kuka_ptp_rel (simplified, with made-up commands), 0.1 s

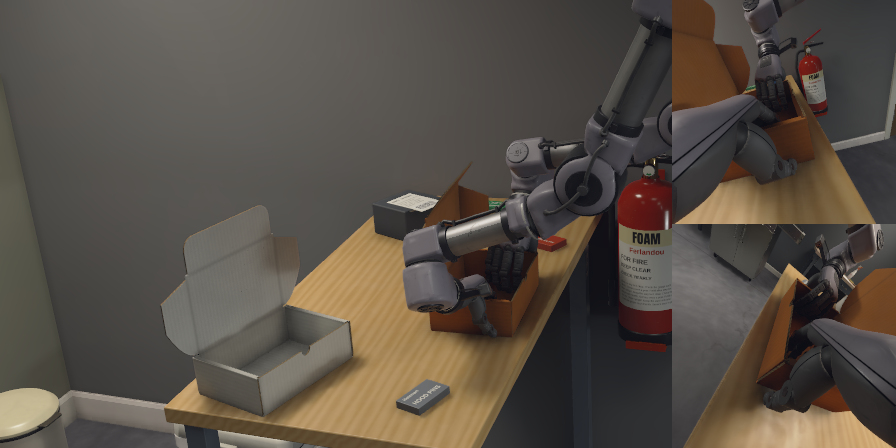R joints 3 -6 78 34 -78 -90, 390 -116 866, 1 3 -100, 12 99 4, 58, tips 18 11 125, 24 84 125, 5 85 125, -14 84 122, -36 85 109. L joints 18 0 51 57 -86 -87, 386 84 871, -31 -35 -88, -21 93 -30, 22, tips 14 -26 124, 22 -61 124, 5 -64 125, -12 -60 121, -37 -87 108. Torso joints 690. Base. Camera -125 1624 1665, 44 -83 -34, -90 -43 -11

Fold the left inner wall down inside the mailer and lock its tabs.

R: PTP_REL {A1 0.27, A2 0.02, A3 2.11, A4 0.81, A5 -1.47, A6 0.54}
R: GRIP(62.9)
L: PTP_REL {A1 -1.02, A2 -1.50, A3 4.52, A4 -3.21, A5 -1.14, A6 -1.16}
L: GRIP(21.4)
L: SET_index({index_x 0.0, index_y -2.0, index_z 0.0})
L: SET_ring({ring_x 0.0, ring_y -2.0, ring_z 0.0})
L: SET_little({little_x 1.0, little_y 7.0, little_z 1.0})
